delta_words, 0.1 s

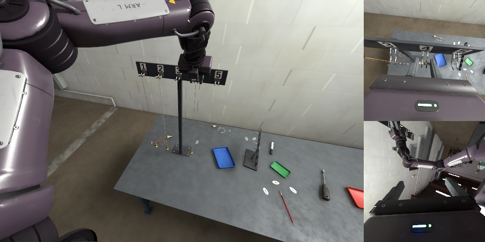R 192 27 69, -75 7 66, -62 30 -73, 110. L 59 257 533, 13 84 52, 97 1 -26, 29. Base. Head 15 42. Camera 889, 0 67 74, 100 0 0

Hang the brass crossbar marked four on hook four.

R right 1 L right 2 down 5 away 4 tipaway 0 close 9
